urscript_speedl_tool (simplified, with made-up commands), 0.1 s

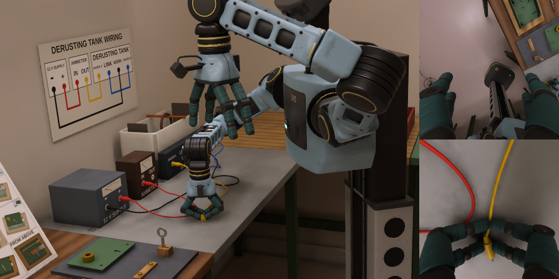R -65 672 1519, 1 100 0, 100 -1 -4, 0, tips 19 -6 108, 19 8 108, -19 11 108, -19 -14 108. L 1 256 1009, 0 100 0, -55 0 83, 112, tips 19 66 131, 19 -66 131, -19 -66 131, -19 66 131. Base. Camera 664, -2 27 96, 100 7 0

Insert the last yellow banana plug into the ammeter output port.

right: speedl(in_tool([0.000, 0.000, 0.000, 0.00, 0.00, 0.00]), a=5)
right: rq_move(255)
right: set_thumb([0.000, 0.000, 0.000])
right: set_index([0.000, 0.000, 0.000])
right: set_middle([0.000, 0.000, 0.000])
right: set_ring([0.000, 0.000, 0.000])
left: speedl(in_tool([0.000, 0.000, 0.000, 0.00, 0.00, 0.00]), a=5)
left: rq_move(0)
left: set_thumb([0.000, 0.000, 0.000])
left: set_index([0.000, 0.000, 0.000])
left: set_middle([0.000, 0.000, 0.000])
left: set_ring([0.000, 0.000, 0.000])
set_base([0.000, 0.000, 0.00])
